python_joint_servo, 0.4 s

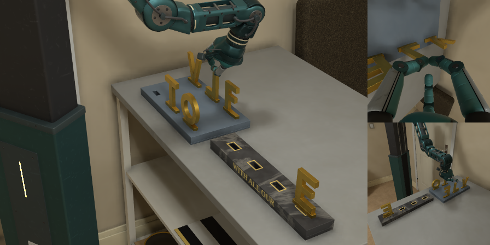R joints 40 29 61 10 -108 -72, 478 -167 164, 43 60 -68, 73 21 65, 20, tips 0 -8 153, 8 4 153, -33 19 152. Torso joints 833. Base. Camera -932 -859 895, 75 42 -51, 49 -87 -1
arm.servo_j([0.690, 0.498, 1.059, 0.166, -1.878, -1.252])
arm.gripper.move(0.020)
arm.move_thumb(0.000, -0.008, 0.153)
arm.move_index(0.008, 0.004, 0.153)
arm.move_middle(-0.033, 0.019, 0.152)
torso.move(0.833)
base.move(0.000, 0.000, 0.000)

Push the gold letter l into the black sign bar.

arm.servo_j([0.657, 0.550, 0.829, 0.163, -1.700, -1.248])
arm.gripper.move(0.000)
arm.move_thumb(0.000, -0.005, 0.153)
arm.move_index(0.004, 0.002, 0.153)
arm.move_middle(-0.025, 0.015, 0.153)
